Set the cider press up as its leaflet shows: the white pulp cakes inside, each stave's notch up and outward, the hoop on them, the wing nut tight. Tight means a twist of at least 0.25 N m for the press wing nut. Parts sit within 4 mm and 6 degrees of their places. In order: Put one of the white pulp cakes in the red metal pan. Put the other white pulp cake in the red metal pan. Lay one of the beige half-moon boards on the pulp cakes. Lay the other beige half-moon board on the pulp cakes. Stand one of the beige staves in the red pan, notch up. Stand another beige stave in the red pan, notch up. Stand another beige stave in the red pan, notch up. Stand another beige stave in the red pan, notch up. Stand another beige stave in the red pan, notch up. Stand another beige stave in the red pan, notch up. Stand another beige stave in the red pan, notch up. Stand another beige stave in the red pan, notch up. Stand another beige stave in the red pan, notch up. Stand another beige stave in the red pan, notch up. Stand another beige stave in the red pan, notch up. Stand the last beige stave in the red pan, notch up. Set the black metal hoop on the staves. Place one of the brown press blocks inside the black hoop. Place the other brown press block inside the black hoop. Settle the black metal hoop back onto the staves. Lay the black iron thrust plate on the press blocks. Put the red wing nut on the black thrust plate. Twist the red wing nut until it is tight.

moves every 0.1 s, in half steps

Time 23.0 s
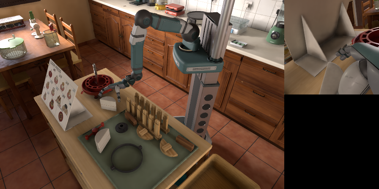C539 R444699489463556426411501546096t515473614i521621615m504622615e502586521

R500462500
R500462500
R500478500
R500492500
hold
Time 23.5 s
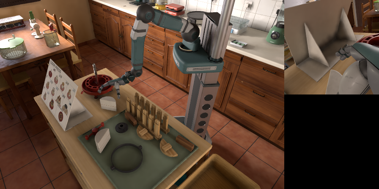C539 R444693489462556426411501546096t514473614i521621615m504622615e505579522

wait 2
Rt501501501i500498502m500499501
Rt503505504i500493505m500495504
Rt499511507i500489507m500490507
Rt498513507i500488507m500490507
Rt501510505i500491505m500489506
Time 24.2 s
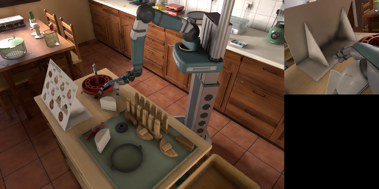C539 R444693489463556426411501546096t514482620i521611621m505613622e505579522

Rt504505503
Rt501502501
hold
R500500500502500501500t498511501i500495501m500494500
R500498500508496497500t499517501i500488501m500488500
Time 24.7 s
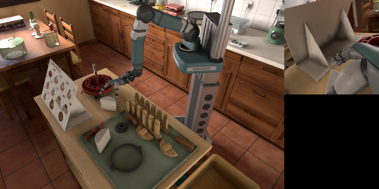C539 R444693489463556426411500545096t516490623i521605625m505605625e505579522

R498498499519492491500t499516501i500486501m500488500
R496496498535484485500t500506500i500488500m500488500
R495494496549474483500t500504500i500495500m500495500
R495492496558462482500i500496500m500495500
R497492497564452485500t500506500m499500500
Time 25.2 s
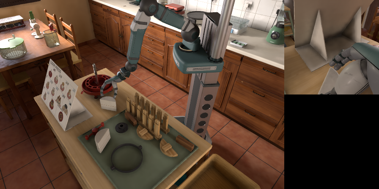C539 R444693489484583446404499526069t515505624i521589625m505590625e510570524

R498494495565442492500t500501500m500498500
R499496493564432500500m500498500
R501498494564422509500
R503498493563416517500
R505500494557416525500
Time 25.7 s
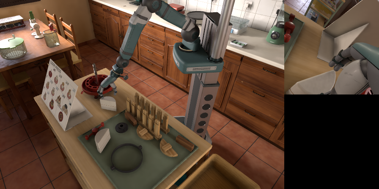C539 R445693489498600501409498459066t515507624i521587625m504587625e514566522

R507502494553418534500
R511504496546424545500
R512506499542434549500
R511506500534446550500
R510506502528458550500
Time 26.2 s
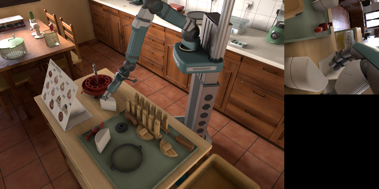C539 R445693489454585525450499413066t515507624i521587625m504587625e514567519

R507506503520472539500
R505504502512484527500
R504502502505492513500
hold
hold
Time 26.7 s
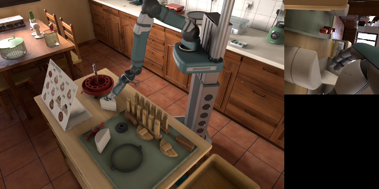C539 R446693490429566524468500405066t515507624i521587625m504587625e512571517

R498518504
R499534506
R500540504500500500500
R501538503
R500522500
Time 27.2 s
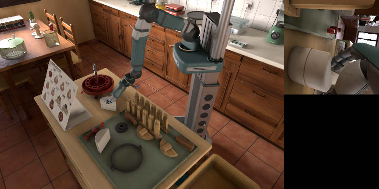C539 R446701491429566524468500405066t515507624i521587625m504587625e509578516

R500506500
hold
Rt500506500i500495500m500495500
hold
Ri500495500m500495500
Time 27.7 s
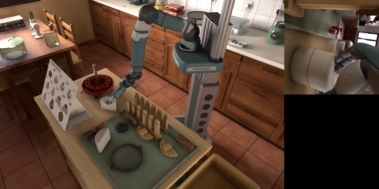C539 R446702491429566524468500405058t515511624i521583625m504584625e508578515

Rt500504500i500495500m500495500
Rt500504500i500495500m500495500
Rt500504500i500495500m500495500
Rt500504500i500499500m499500500
Rt500504500i500501500m500501500
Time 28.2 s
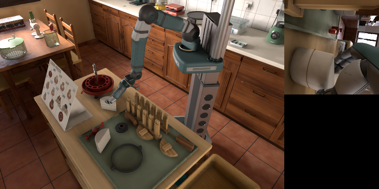C539 R445702490429566524468500405047t515516624i521578626m504578625e508578515

Rt500504500
Rt500504500
Rt500504500
hold
Rt499500500i500499500
Rt500503499i500496499m500498499
Rt500508498i500493499m500496499
Rt501509498
Rt500509499i500494500m500496500
R500500500
hold
Ri500494499
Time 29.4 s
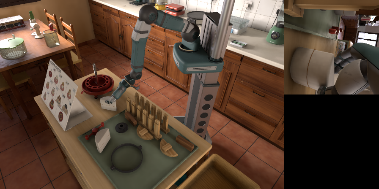C539 R446702491429566524468500405042t515521624i521577625m504578625e508579515

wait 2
Rt501508499i500496500m500498500
R500498500t501507499
Rt501506499
R500498500499502497500i500496499m500498499
R498496499494506489500
R496494498490514478500t500505499i500497499
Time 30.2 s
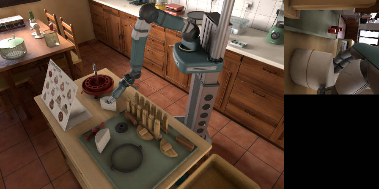C539 R445702490434571525465500406042t516521624i521578625m504579625e509577516

R494494499484522467500
R493494501480530461500
R493494501479536460500
R493494501477538463500
R493494501478538471500
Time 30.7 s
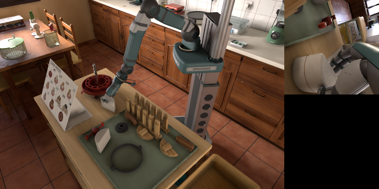C539 R445701490470592523438499422043t515521624i521578625m504579625e511572519

R495496502482532477500
R499498502490518487500
R500498500498502499500
R503500499506490507500
R503500499509484510500
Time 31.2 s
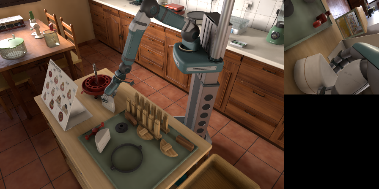C539 R445701491476595522433500426043t516521624i521578625m504579625e511572519

R503500499507488508500
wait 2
Rt500507499i499496500
Rt501510498i499495500m500497500
Ri500494500
hold
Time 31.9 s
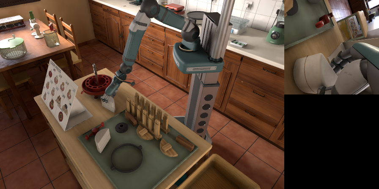C539 R445701491473593523435500424042t516522624i521578625m504579625e511572519

Rt500510498m500496499
hold
Rt500507499i500495500m500497500
Rt500502500i500498500m500499500
Rt500499500i500501500m500501500
Rt500497500i500504500m500504500
Rt500495500i500506500m500506500
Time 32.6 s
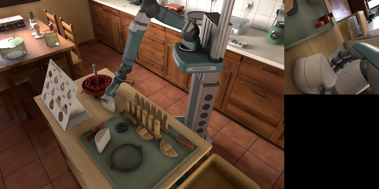C539 R445701490473593523435500424047t516519624i521580626m504581625e511572519

Rt500486500i500510500m500509500
Rt500488500i500506500m500505500
hold
hold
hold
R500496500
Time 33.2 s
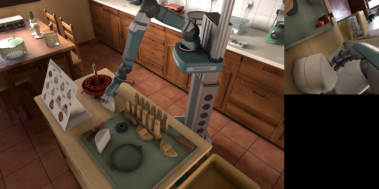C539 R445701490473593523435500424066t516507624i521587626m504587625e511572519

R500482500
R500468500
R500460500
R500462500
R500476500
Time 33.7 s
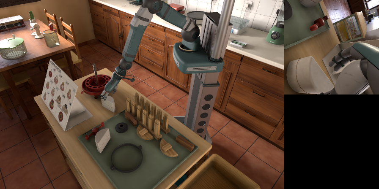C539 R445693490473593523435500424066t516506624i521587626m504587625e514566521

hold
hold
hold
R510502491503494503500t500504500i500497500m500496500
R521502483504488506500
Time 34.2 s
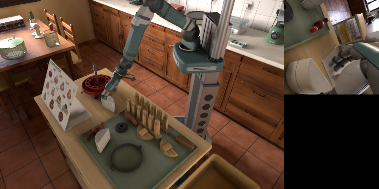C539 R447693489471593523438500422063t516508624i521586626m504585625e515565520

R525502478504486506500i500496500
R524502480504486506500t500504500i500499500m500499500
R515502487503490503500t499501500i500499500
hold
R501500498
Rt500499500
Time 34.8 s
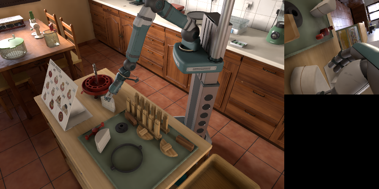C539 R450693486466591523445500417058t515511624i521584626m504584625e517565518

R500502500
R502514501500500500500
R502530501
R500538500
R500536500
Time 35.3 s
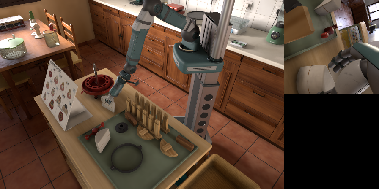C539 R450700486466591523445500417058t515511624i521583626m504584625e514569517

R500522500
hold
hold
Rt500505500i500496500m500495500
hold
Rt500505500i500496500m500495500
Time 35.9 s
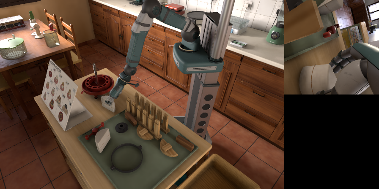C539 R450701486466591523445500417052t515514624i521581626m504580625e513571516

Rt500504500i500495500m500495500
Rt500504500i500495500m500495500
Rt500504500i500494500m500495500
Rt500504500i500494500m500495500
Rt500504500i500499500m500495500
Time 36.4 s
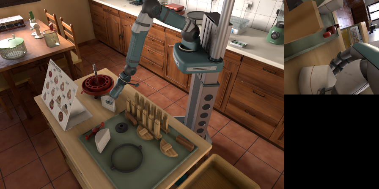C539 R450701486466591523445500417039t515519624i521573626m504573626e513571516

Rt500504500m500501500
Rt500504500m500502500
Rt500501500i500497500m500498500
Rt500506499i500492499m500495499
Rt501512497i500489498m500493498
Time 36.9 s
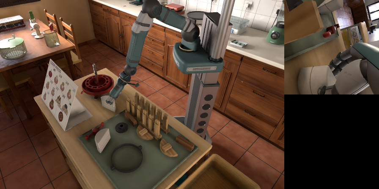C539 R450701486466591523445500417035t515522625i521572626m504572626e513571516

Rt501511497i500493498m500495498
Rt501512497i500493498
Rt501514497i499492498m500495499
Rt501515497i499491498
Rt501516497i499490498m500494499
Rt501517496i500489498m500493498
R500496500
R500480500t500517495i500489497
R500462500t501518495
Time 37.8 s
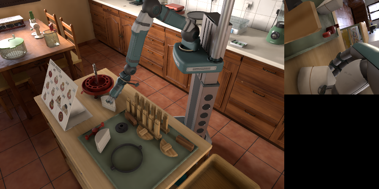C539 R450700486466591523445500417031t516524624i521570625m504570625e514570516

R502452501t501520495i499487497m500492498
R500454500t501521494i499488497m500491497
R500470500i499487497
Rt501521494m501491497
R499498502
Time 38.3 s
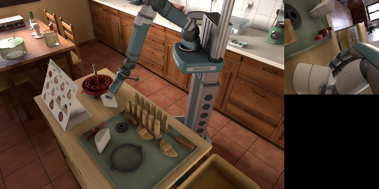C539 R451691485466591523445500417029t516525624i521568625m504570626e518563518

hold
hold
hold
R499498502
hold
hold
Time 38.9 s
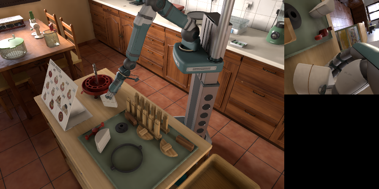C539 R450691486466591523445500417029t515525624i521568625m505569626e518564518

R502484521500504500500
R504470541500508500500
R506448570499512502500
R509432592502516501500
R514420605502520501500
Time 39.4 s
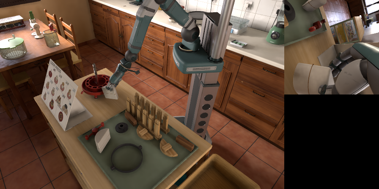C539 R452681499468591526438500422029t515525624i521568625m505569626e523554527

R518418611500522500500
R520420612502522501500
R517426613503522499500
R502442617503526499500
R487462623502528501500
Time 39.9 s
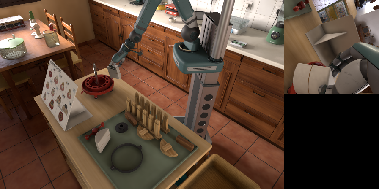C539 R456662528473591531423499437029t515525624i521568625m505569626e540540542

R472480630503530499500
R466492636503530499500
R469498642502532501500
R479498646502532501500
R487498647502532501500
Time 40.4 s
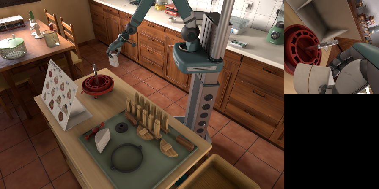C539 R450659563484591538408500461029t515525624i521568625m505569626e538541553

R494498651502532501500
R504498653502532501500
R514498655502532501500
R525498656502532501500
R534498655502530501500
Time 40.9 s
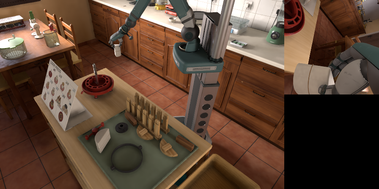C539 R451659602495591540401500490029t515525624i521568625m505569626e536544565

R543498653503530499500
R552498653503530499500
R562496650502532501500
R572498648502532501500
R582498646502532501500
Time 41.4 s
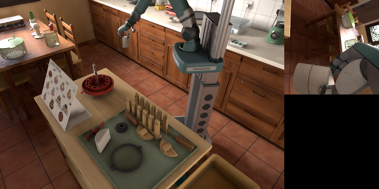C539 R466659641507591540402500518029t515525624i521568625m505569626e539547579

R592498642503532499500
R601498637503530499500
R610498632503530499500
R619498626502532501500
R629498619502532501500
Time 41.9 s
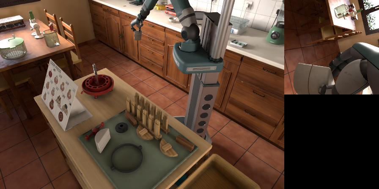C539 R492659676519591536411500546029t515525624i521568625m505569626e547551593

R636498611501532498500i500488497m500490496
R643496608501530498500
R651498598503530499500
R657498590503530499500
R651498574500528500500
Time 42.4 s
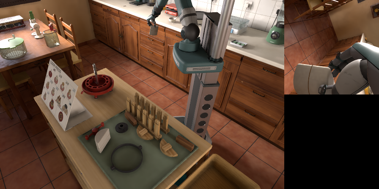C539 R530659703529591529428500569029t515525624i522567625m504569625e559555604

R635498560502526501500
R598498540503518499500
R560498522501510498500
R531498509
hold
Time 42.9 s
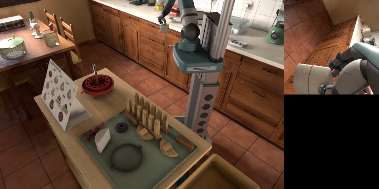C539 R552659712532591525439500579029t515525624i522567625m504569625e567557608

hold
hold
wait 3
R503498499
hold
hold
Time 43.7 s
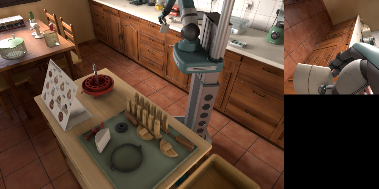C539 R552660712533591525439500579029t515525624i522567625m504569625e567557608

hold
B498500503
Rt502522494 B491500512
B481500525
B471499538
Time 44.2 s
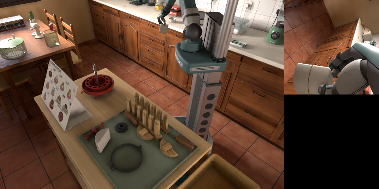C539 R550660710531591527435500576029t516525624i522567625m504569625e569557608

R503496499 B462498550
B454498559
B449497565
R503498499 B445496571
B442496574
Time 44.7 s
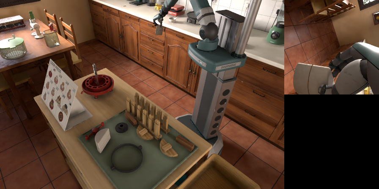C539 R538659699524591534418500558029t516525624i522567625m504569625e581557605

B441496574
B443496572
B447496568
B451497562
B458498553
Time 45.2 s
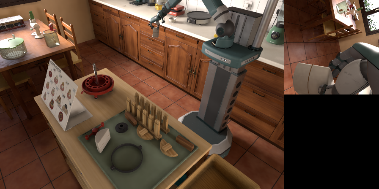C539 R530659686514591539406500535029t516525624i522567625m504569625e596557606

R501498502 B466498543
B475499533
B484499519
R501500502 B495499508
B504499509
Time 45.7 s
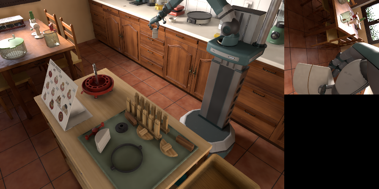C539 R529659682511591540404500526029t516525624i522567625m504569625e602557607

B511500520
B517500534
R501496497 B523500546
B528501557
R498498496 B533502567
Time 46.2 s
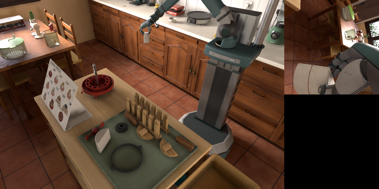C539 R505659652505591541401500511029t516525624i522567625m504569625e591557593

B536502572
B539502576
B540503579
B540503579
B538503575
